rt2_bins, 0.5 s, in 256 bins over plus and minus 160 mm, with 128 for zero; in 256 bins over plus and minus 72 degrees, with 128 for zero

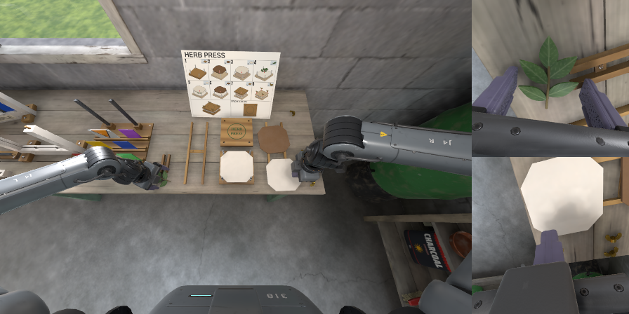R 379 -234 131, 0 0 -100, 100 0 0, 0. L 394 341 21, 15 -8 -99, 88 -44 17, 83. Base. Head 0 69. Camera 216 0 729, 37 0 -93, 0 -100 0

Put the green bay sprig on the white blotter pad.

0 128 128 128 128 128 128 255 128 128 128 128 128 128 56 128 128 128 128 128
